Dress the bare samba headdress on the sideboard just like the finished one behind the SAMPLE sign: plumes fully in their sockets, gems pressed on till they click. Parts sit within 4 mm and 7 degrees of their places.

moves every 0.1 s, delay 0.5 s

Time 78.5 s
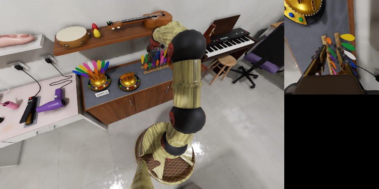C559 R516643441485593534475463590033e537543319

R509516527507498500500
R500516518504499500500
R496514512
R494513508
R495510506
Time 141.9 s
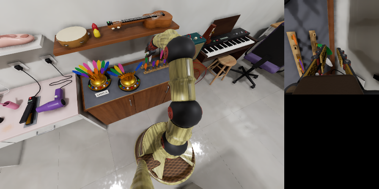C559 R509651463477580556468440573034e534553329

hold
hold
hold
R500498500
hold
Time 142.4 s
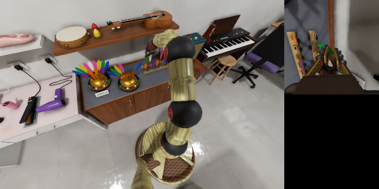C559 R509651463477580556468440573015e534553329

hold
R500491500
R500484500
R499477501
R499476499
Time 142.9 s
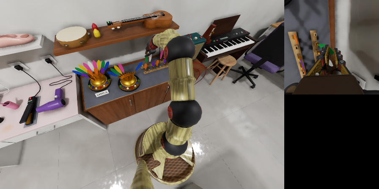C559 R509651463477581554468441574013e534553329

R498480489500499503500
R496486477496498504500
R493489465490497505500
R489484460486497506500
R487480461484496506500
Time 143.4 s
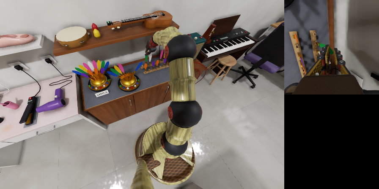C559 R509646462478581554468442575012e534551328

R486478464482496505500
R485478468481496505500
R484479470481495506500
R483479470481495506500
R483479471482496506500
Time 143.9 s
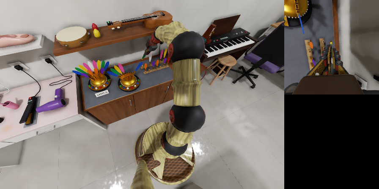C559 R506638448469586540469451581002e536545321

R487484477483496504500
R493492484484496502500
R496505491486497501500
R496514494490498500500
R495515495495499500500
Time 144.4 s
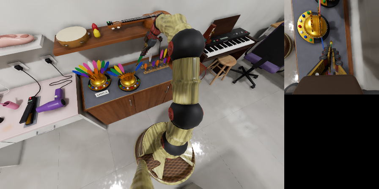C559 R497627431459591509466476591002e535544322

R494512496498500500500
R496506496
R499501498
hold
hold
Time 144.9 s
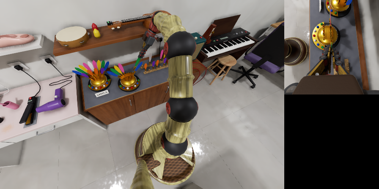C559 R494629425458589486462497593002e534550331

R500499499
R499500499
R498502499
R498503499
R498504498
R498503498
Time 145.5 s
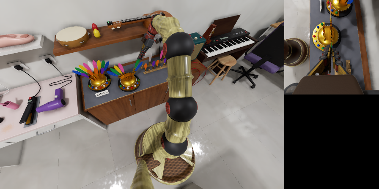C559 R492631425457589485462498593002e533551332

R498503498
R498503498
R498504499
R498504499
R497503499
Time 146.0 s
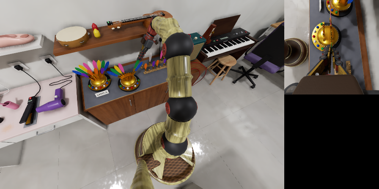C559 R491634424457589485462498593002e533552332

R497503499
R498503499
R498504499
R498503499
R498503499
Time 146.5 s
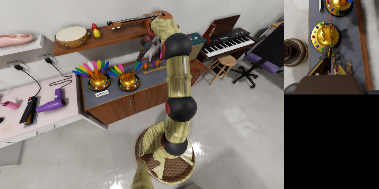C559 R490636424457589485462498593002e532552333

R499503498
R499503498
R498504498
hold
R500499499
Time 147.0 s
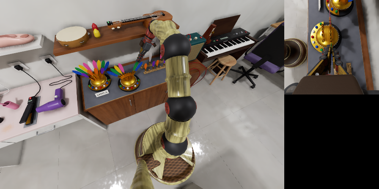C559 R488639424458589485462498593002e532553333

hold
R500499499
hold
hold
hold
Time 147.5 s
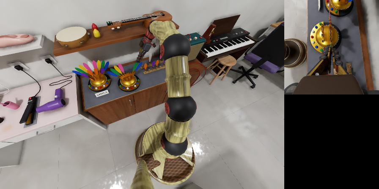C559 R488639424457589485462498593002e531553334

R500499499500500500510
R500499499500500500509
hold
hold
hold
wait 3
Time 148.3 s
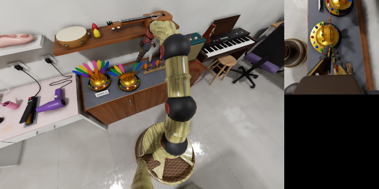C559 R488639424457589485462498593002e531553334

R501498499
hold
hold
R504491500
R508485502501500500519
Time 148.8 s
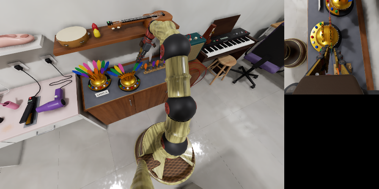C559 R488639424458589485462498593015e532553333

R515481504502500500500
R522482506504501499500
R534488512508501498500
R544495518512502498500
R547501524513502497500
R547503529513503497500
R545503533513503496500
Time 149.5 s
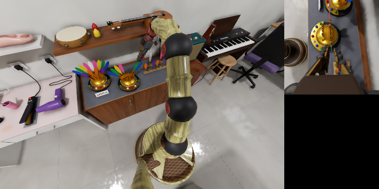C559 R493634426458590487463496593018e534551332

R544504534513503496500
R543504533514503496500
R544505533514503496500
R544505533514503496500
R543506533514503496500
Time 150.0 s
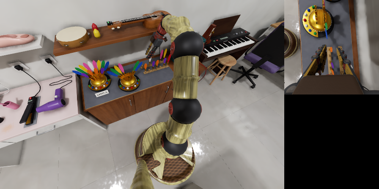C559 R515633439461592507466478591034e543550331

R542506533514503496500
R542506534514503496500
R541507534513503496500
R539508533513503496500
R529511530511503497500
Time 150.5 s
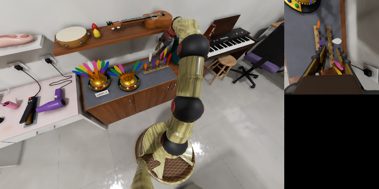C559 R536636455467590528468461586034e549554333

R518515525508502498500
R506516519
R498515514
R494512510
R495510507
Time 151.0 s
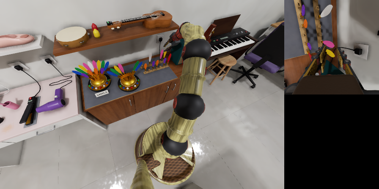C559 R558640474474583550468444577034e557561338

R497506503
hold
hold
hold
hold
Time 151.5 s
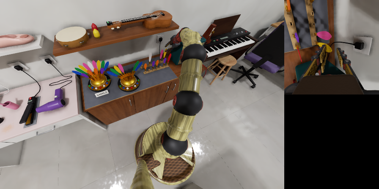C559 R562649484476580555468440573034e559570345

hold
hold
R498498498
hold
hold
